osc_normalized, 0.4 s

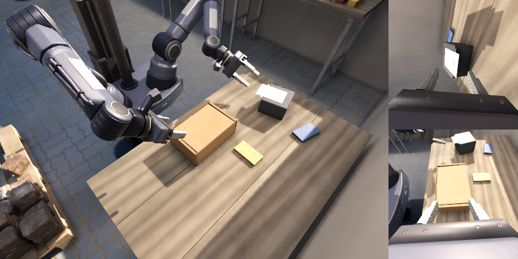R 492 -116 192, 1 71 -71, 100 1 3, 70. L 466 335 109, 88 23 -42, -40 -10 -91, 66. Base. Camera 840 -350 706, -45 42 -79, 69 72 -1

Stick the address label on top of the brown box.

[0.001, 0.000, -0.001, 0.002, -0.004, 0.006, -0.28, 0.027, 0.008, -0.011, 0.000, 0.000, 0.000, 0.45, 0.000, 0.000, 0.000]
